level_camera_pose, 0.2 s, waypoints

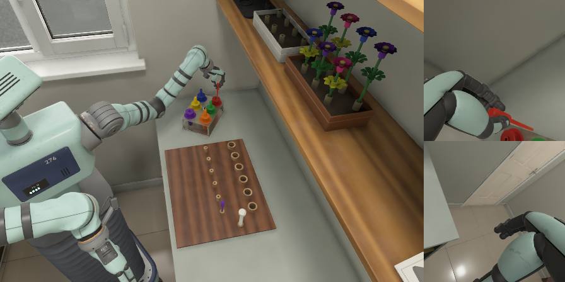R -210 733 241, 0 100 0, 66 0 -75, 81, tips 13 -10 103, 18 89 104, 3 90 105. L 34 833 1113, 0 100 -2, -87 -1 -49, 6, tips 13 -30 104, 18 -48 105, 3 -50 105. Base. Camera 1096, 1 74 67, 100 -1 0
R448683310500600500566500425081t500500500i500500500m500500500 L509708528500600498413499451006t500500500i500500500m500500500 B500500500

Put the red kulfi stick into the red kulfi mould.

R447683310500600500566500425081 L509706542500600500419500442000t501490497i500506498m501504498
